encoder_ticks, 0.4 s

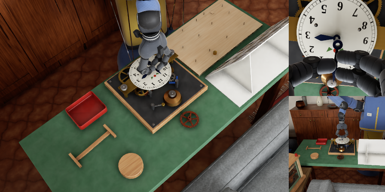R joints 132 39 -129 114 -68 25 50, 699 -248 964, 0 0 -100, -33 94 1, 0, tips 0 -13 158, 15 8 160, -15 8 160. Torso joints 551. Camera 1396 -490 1929, -52 14 -84, 39 91 -10
3551,2490,584,3348,1273,2331,2615,0,0,-13,158,15,8,160,-15,8,160,551

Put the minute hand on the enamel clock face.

3538,2490,578,3353,1282,2311,2621,0,0,-11,157,15,7,159,-15,5,158,551
